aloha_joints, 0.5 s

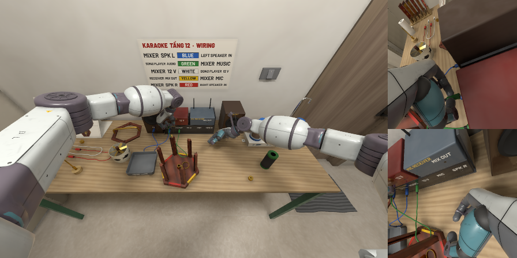R joints 75 49 -93 91 111 -40 60, 633 -94 104, -41 82 -40, 70 0 -71, 15, tips 24 33 133, 26 83 135, 9 54 93. L joints 89 27 -101 73 74 -91 153, 769 172 112, 9 -24 -97, 21 -95 25, 0, tips 23 -44 132, 27 -69 135, 9 -55 80. Torso joints 560. Base. Head 0 45. Camera 120 0 743, 71 0 -71, 0 -100 0
[1.557, 0.472, -1.770, 1.282, 1.286, -1.596, 2.665, 0.00, 0.023, -0.044, 0.132, 0.027, -0.069, 0.135, 0.009, -0.055, 0.080, 1.305, 0.863, -1.628, 1.587, 1.936, -0.705, 1.041, 0.12, 0.024, 0.033, 0.133, 0.026, 0.083, 0.135, 0.009, 0.054, 0.093, 0.560, 0.000, 0.000, 0.000, -0.001, 0.785]

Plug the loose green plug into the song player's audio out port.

[1.555, 0.464, -1.769, 1.260, 1.284, -1.591, 2.653, 0.00, 0.026, -0.058, 0.125, 0.030, -0.055, 0.127, 0.009, -0.055, 0.079, 1.303, 0.860, -1.628, 1.581, 1.939, -0.707, 1.038, 0.12, 0.024, 0.034, 0.133, 0.025, 0.083, 0.135, 0.009, 0.054, 0.093, 0.560, 0.000, 0.000, 0.000, -0.002, 0.784]
